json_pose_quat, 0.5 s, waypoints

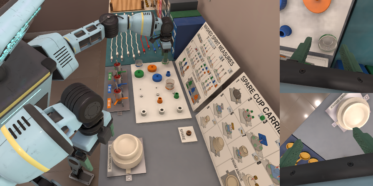R 497 -22 237, 0 0 -100, 0 100 0, 110. L 445 731 60, -1 -1 -100, -49 87 0, 62. Base. Camera 737 -219 755, -31 63 -71, 91 41 -4
{"right": {"position": [0.497, -0.022, 0.237], "rotation": [0.001, 0.000, 1.000, 0.000], "gripper": 0.110}, "left": {"position": [0.445, 0.731, 0.060], "rotation": [0.005, 0.255, -0.967, 0.002], "gripper": 0.062}, "base": [0.000, 0.000, 0.000]}

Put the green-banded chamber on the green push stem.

{"left": {"position": [0.452, 0.744, 0.055], "rotation": [0.003, 0.255, -0.967, -0.001]}, "base": [0.000, 0.000, 0.001]}
